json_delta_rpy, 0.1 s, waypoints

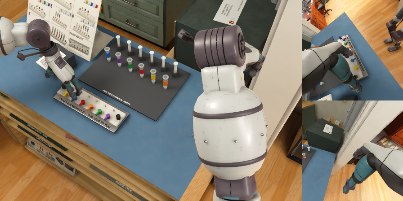R 792 -155 492, 0 0 -100, 100 0 0, 119, tips 21 -14 152, 30 130 154, 6 130 155. L 536 449 104, -8 26 -96, -29 92 27, 119, tips 21 14 152, 34 -130 154, 9 -130 155. Base. Camera 285 -440 1189, 36 44 -82, 76 -65 -2

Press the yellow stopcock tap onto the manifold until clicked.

{"right": {"position": {"x": -0.9, "y": 0.4, "z": 1.4}, "rotation": {"roll": 0.1, "pitch": 0.1, "yaw": 0.0}, "thumb": {"thumb_x": 0.0, "thumb_y": 0.1, "thumb_z": 0.0}, "middle": {"middle_x": 0.0, "middle_y": -0.1, "middle_z": 0.0}}, "left": {"position": {"x": -11.0, "y": 27.0, "z": -5.3}, "rotation": {"roll": 0.3, "pitch": 0.0, "yaw": -0.4}, "thumb": {"thumb_x": -0.1, "thumb_y": 0.3, "thumb_z": 0.8}, "index": {"index_x": -0.1, "index_y": 0.9, "index_z": 0.8}, "middle": {"middle_x": 0.0, "middle_y": -0.2, "middle_z": 0.0}}, "base": {"forward": 0.2, "left": 0.1, "turn_left": 0.0}}
